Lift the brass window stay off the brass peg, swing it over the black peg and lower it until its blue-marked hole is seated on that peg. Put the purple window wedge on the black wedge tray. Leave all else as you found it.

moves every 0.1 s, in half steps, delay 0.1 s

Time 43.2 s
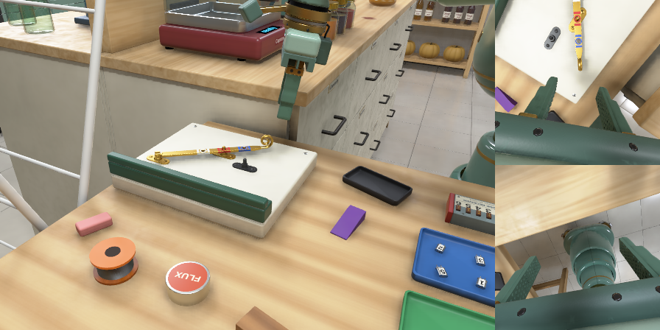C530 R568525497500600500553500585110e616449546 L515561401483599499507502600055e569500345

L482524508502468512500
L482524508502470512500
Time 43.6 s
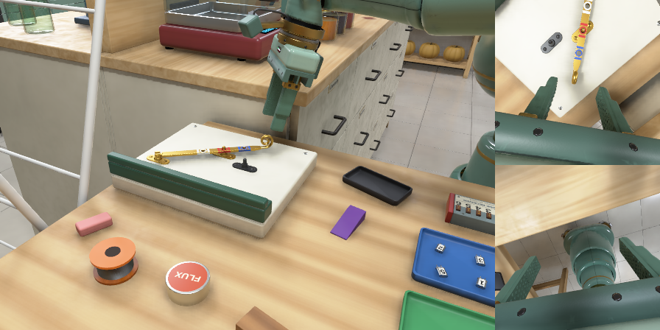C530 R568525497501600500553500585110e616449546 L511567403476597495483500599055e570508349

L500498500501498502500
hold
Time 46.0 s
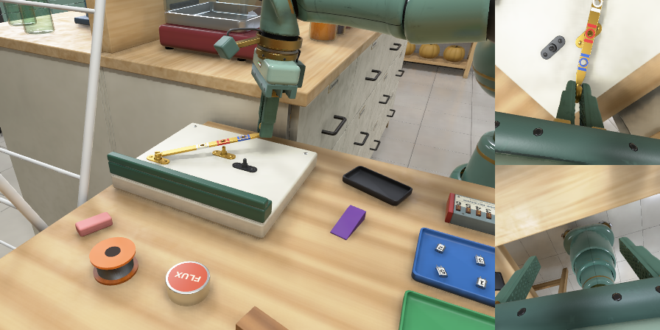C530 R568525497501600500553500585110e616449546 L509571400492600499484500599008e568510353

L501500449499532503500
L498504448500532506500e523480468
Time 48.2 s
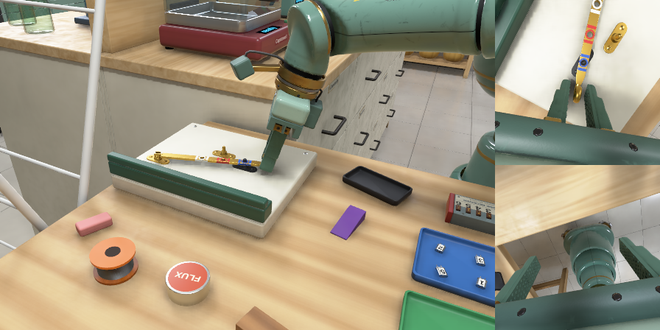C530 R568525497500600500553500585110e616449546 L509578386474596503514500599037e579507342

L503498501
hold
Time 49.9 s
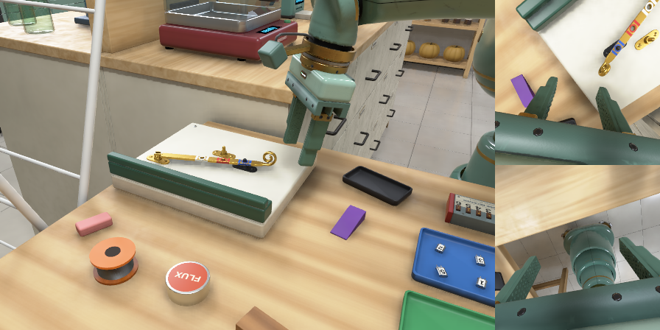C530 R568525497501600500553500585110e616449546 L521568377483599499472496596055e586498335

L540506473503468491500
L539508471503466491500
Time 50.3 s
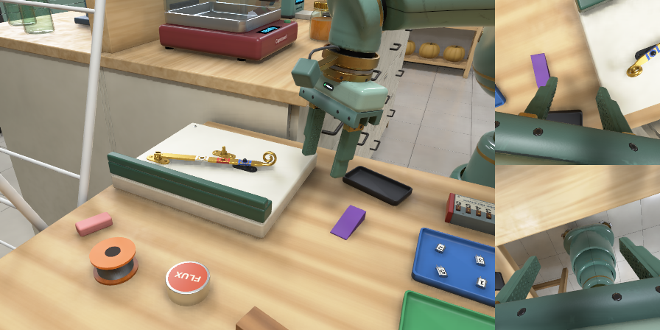C530 R568525497501600500553500585110e616449546 L529569371490600499448496585055e593500332

L536518476501468491500
L533520477503468491500
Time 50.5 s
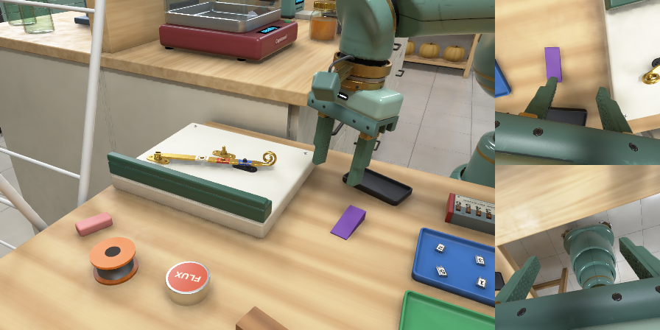C530 R568525497501600500553500585110e616449546 L534571368494600499438497578055e597501332

L529522480503470491500
L521518487502478493500
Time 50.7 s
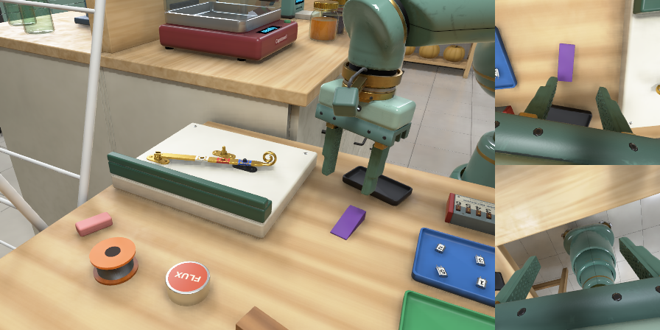C530 R568525497501600500553500585110e616449546 L537573365497600499428498570055e600501331

L510508493
L503502497500498500500
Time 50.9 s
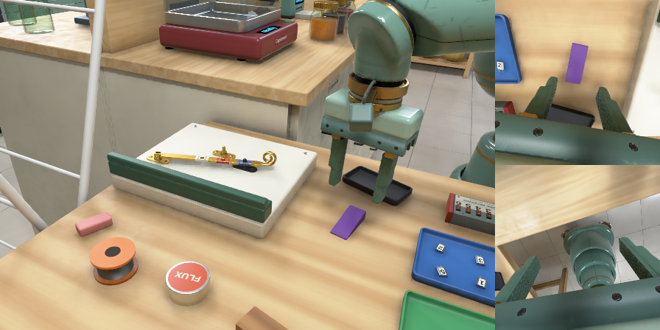C530 R568525497501600500553500585110e616449546 L540576364500600500422500563055e601502331

hold
hold
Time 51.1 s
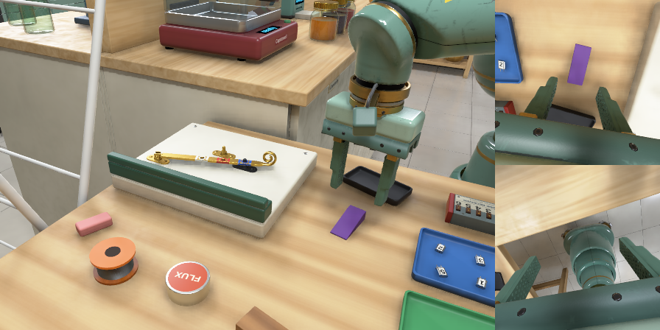C530 R568525497501600500553500585110e616449546 L540576363500600500421500562055e602502331

L500518500500502500487e500514506
L500538500
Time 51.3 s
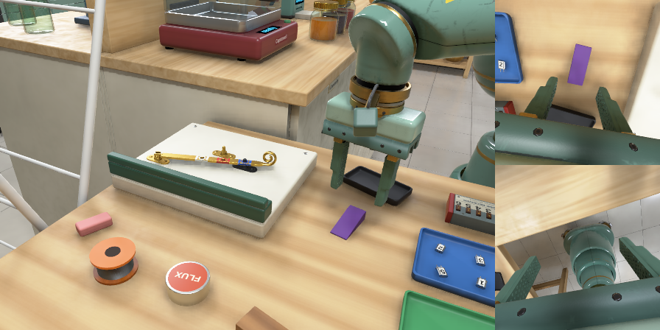C530 R568525497500600500553500585110e616449546 L540576363500600500421500562055e602502331

L500538500
L502530499
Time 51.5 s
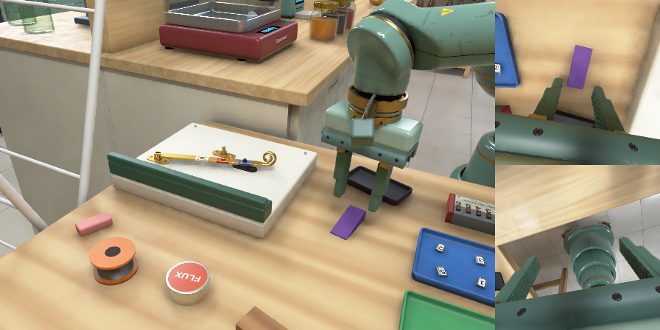C530 R568525497500600500553500585110e616449546 L540580363500600500422500562042e602505332

L502516499
hold
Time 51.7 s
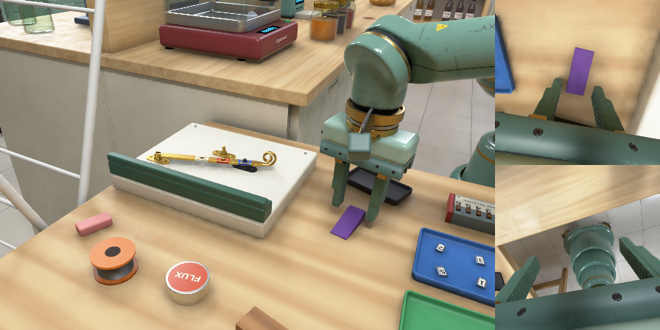C530 R568525497500600500553500585110e616449546 L540584363500600500422500562042e602506333

hold
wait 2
L500500500498500501460
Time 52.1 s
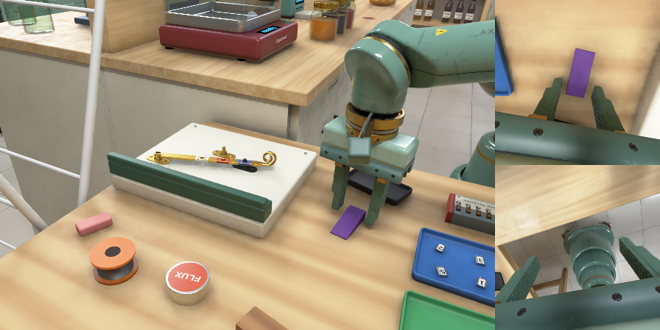C530 R568525497500600500553500585110e616449546 L540584363500600500422500563042e602507333

L500500500498500501460
L500498500500500500475
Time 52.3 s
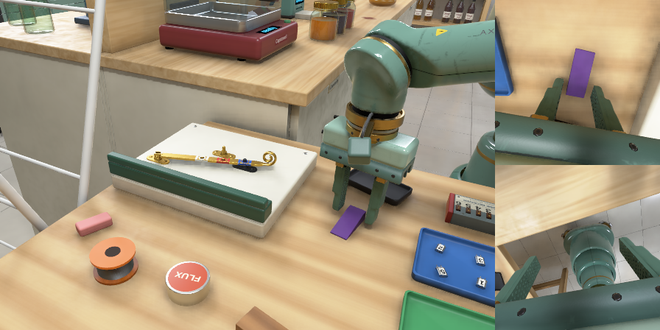C530 R568525497500600500553500585110e616449546 L540585363500600500422500563025e602507333

hold
L502492499500504500500
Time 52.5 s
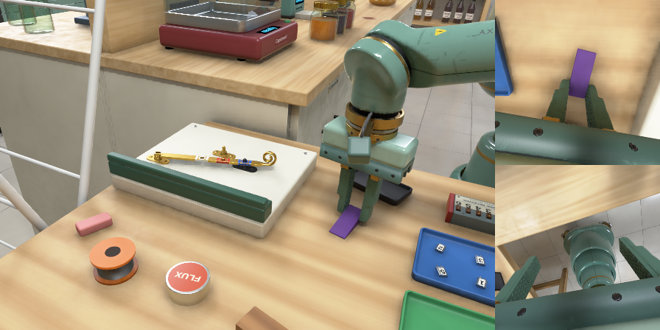C530 R568525497501600500553500585110e616449546 L540585363500600500422500563023e601506333

L503478501500512500500
L501470502500520500500
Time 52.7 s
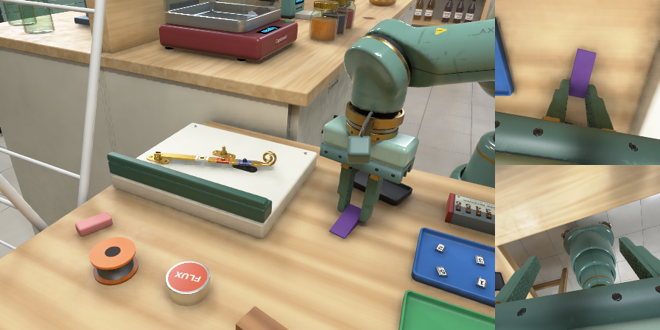C530 R568525497501600500553500585110e616449546 L540584363500600500423500563023e602506333

L503474501500528500500
L503478503500534500500
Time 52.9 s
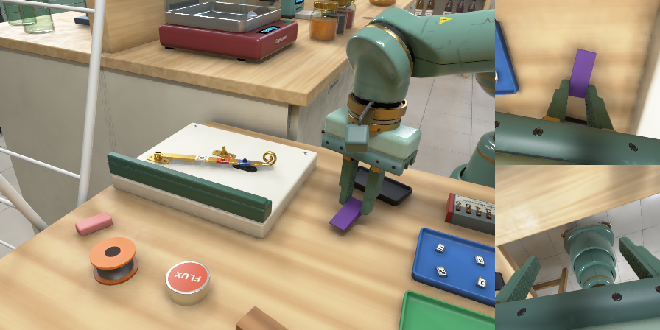C530 R568525497501600500553500585110e616449546 L540581363500600500428500569023e602504332

L506480505500534500500
L509480508500534500500
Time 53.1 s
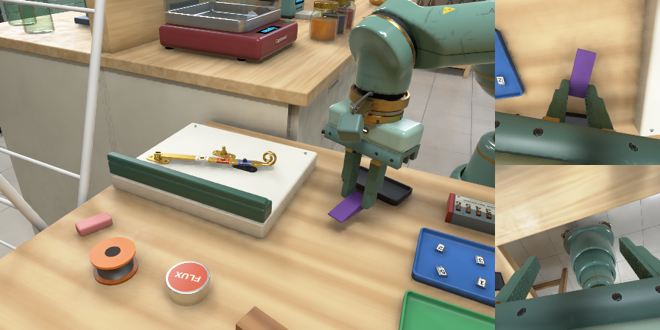C530 R568525497501600500553500585110e616449546 L541578364500600500437500578023e602503332

L514484510500536500500
L515488514500536500500
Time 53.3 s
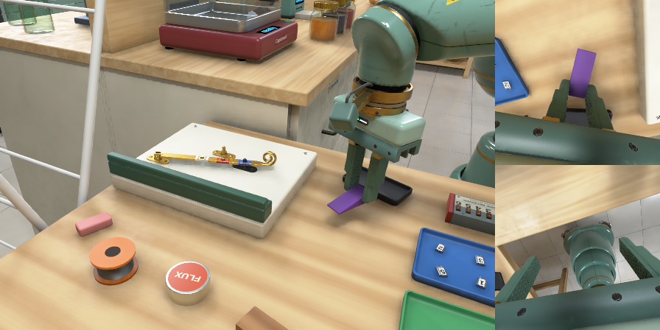C530 R568525497501600500553500585110e616449546 L542576364500600500448500585023e602502331

L515492514500534500500
L515494514500534500500e506502500
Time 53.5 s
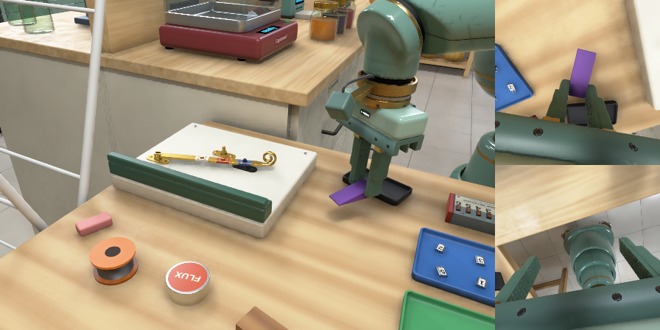C530 R568525497501600500553500585110e616449546 L543575366500600500461500592023e603501331

L517496515500536500500e506502500
L517498515500534500500e503502501
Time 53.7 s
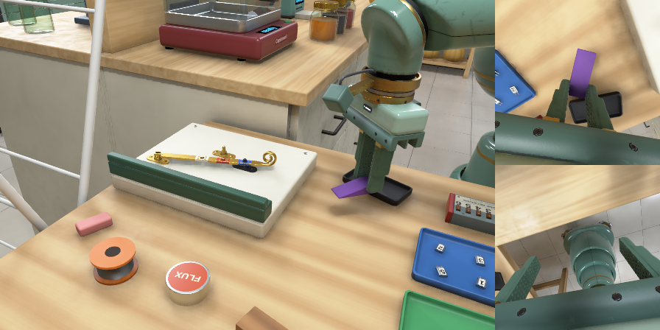C530 R568525497501600500553500585110e616449546 L545574368500600500473500596023e604501331

L516500516500534500500
L516500516500534500500
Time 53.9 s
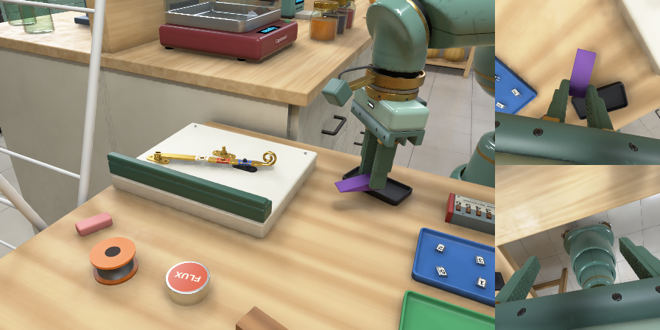C530 R568525497501600500553500585110e616449546 L547574369500600500487500599023e604501331

L517500515500534500500
L517498515500536500500
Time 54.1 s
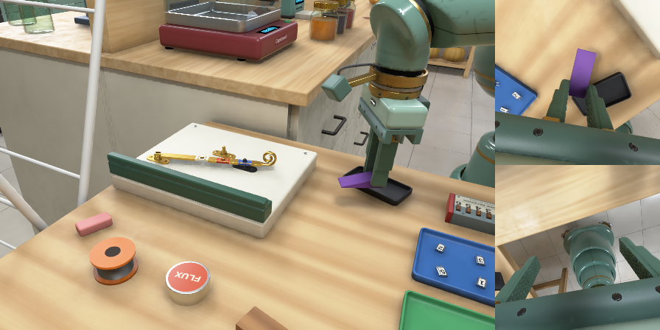C530 R568525497501600500553500585110e616449546 L548574371500600500500500600023e605501330

L516498516500536500500
L516500516500534500500
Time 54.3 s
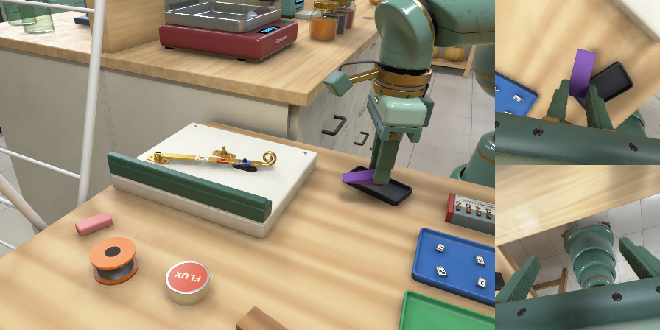C530 R568525497501600500553500585110e616449546 L550574373500600500514500599023e605501330

L517502515500534500500
L517502515500534500500
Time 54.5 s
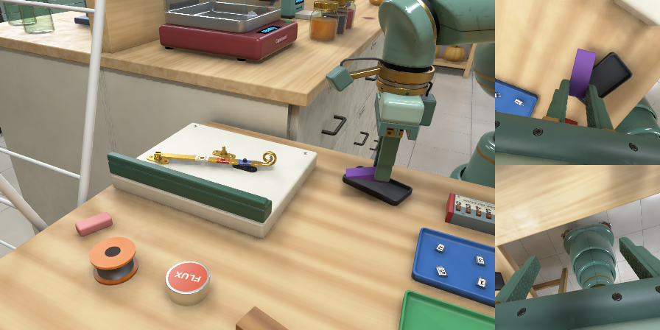C530 R568525497501600500553500585110e616449546 L552574375500600500527500596023e605500330

L516504516500534500500
L515506514500534500500
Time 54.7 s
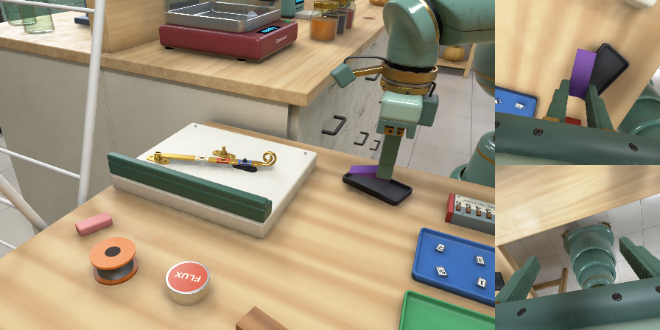C530 R568525497501600500553500585110e616449546 L554574377500600500540500592023e605500330

L515508514500534500500e503506501
L514510512500534500500
